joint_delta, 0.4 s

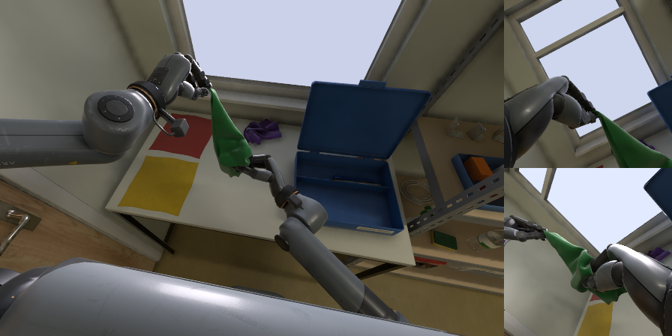R joints -4 24 -50 114 20 0 75, 436 104 1106, 2 100 -4, 99 -1 13, 0, tips 15 45 124, 24 54 126, 6 50 125, -13 47 121. L joints -58 111 36 138 -25 -40 135, 515 192 1282, 64 -25 -73, -75 0 -66, 0, tips 17 -38 125, 24 -52 125, 6 -52 125, -13 -48 121. Torso joints 836. Base. Head 10 56. Camera 120 12 1579, 55 10 -83, 17 -99 0

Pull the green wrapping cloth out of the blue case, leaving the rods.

R488536548584437373477500t506528487i498481492m500492496r500500500 L498520494476484506531500t504470487i498519492m500510495r500500500 B500500500
